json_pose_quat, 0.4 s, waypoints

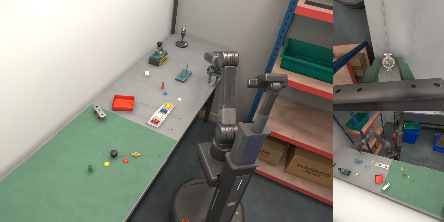R 622 -116 15, 0 0 -100, 65 76 0, 40. Base. Camera -987 702 1228, 72 -22 -66, -22 -97 8
{"arm": {"position": [0.622, -0.116, 0.015], "rotation": [0.001, -0.344, -0.939, -0.001], "gripper": 0.040}, "base": [0.000, 0.000, 0.000]}

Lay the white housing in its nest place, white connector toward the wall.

{"arm": {"position": [0.621, -0.115, 0.013], "gripper": 0.000}, "base": [-0.001, 0.000, 0.001]}
